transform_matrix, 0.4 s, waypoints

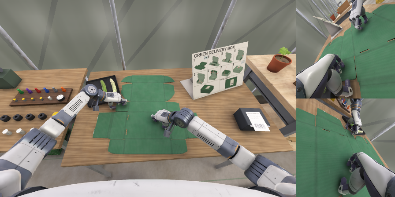R 458 -67 799, 3 1 -100, 64 77 3, 25, tips 16 19 106, 16 74 108, 6 44 74, -10 40 66, -21 39 60. L 584 187 801, 5 -13 -99, -31 94 -14, 27, tips 15 -18 107, 17 -75 108, 6 -44 74, -10 -40 66, -22 -39 60. Base. Head 0 53. Camera 120 1 1492, 61 0 -79, 0 -100 0
right matrix: -0.767 0.641 0.031 0.458 0.641 0.767 0.014 -0.067 -0.014 0.031 -0.999 0.799; gripper: 0.025; thumb: 0.016 0.019 0.106; index: 0.016 0.074 0.108; middle: 0.006 0.044 0.074; ring: -0.010 0.040 0.066; little: -0.021 0.039 0.060
left matrix: -0.950 -0.309 0.046 0.584 -0.312 0.941 -0.130 0.187 -0.003 -0.138 -0.990 0.801; gripper: 0.027; thumb: 0.015 -0.018 0.107; index: 0.017 -0.075 0.108; middle: 0.006 -0.044 0.074; ring: -0.010 -0.040 0.066; little: -0.022 -0.039 0.060
base: 0.000 0.000 0.000
head: -0.001 0.918

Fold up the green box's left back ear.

right matrix: -0.768 0.640 0.029 0.458 0.641 0.767 0.024 -0.068 -0.007 0.037 -0.999 0.787; gripper: 0.026; thumb: 0.018 0.018 0.108; index: 0.016 0.075 0.108; middle: 0.006 0.043 0.075
left matrix: -0.949 -0.309 0.064 0.586 -0.316 0.929 -0.192 0.177 0.000 -0.203 -0.979 0.827; gripper: 0.024; thumb: 0.017 -0.020 0.106; little: -0.021 -0.039 0.060
